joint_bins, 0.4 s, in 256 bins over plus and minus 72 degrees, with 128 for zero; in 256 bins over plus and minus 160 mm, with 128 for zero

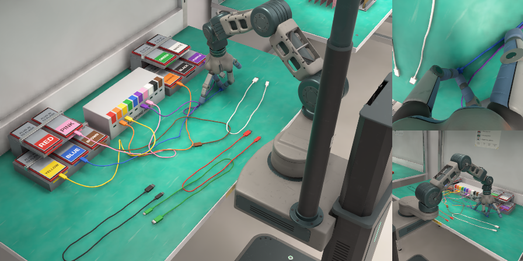R joints 87 -76 47 81 16 49 -18, 518 -316 24, -1 -18 -98, 100 -8 1, 0, tips 0 -11 157, 120 0 141, 0 5 157, -113 0 147. Torso joints 562. Base. Camera -368 1107 1201, 44 -63 -64, -82 -58 0

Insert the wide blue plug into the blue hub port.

128 128 126 129 129 129 127 0 128 128 128 127 128 129 128 128 128 133 128 131 128 128 128 128
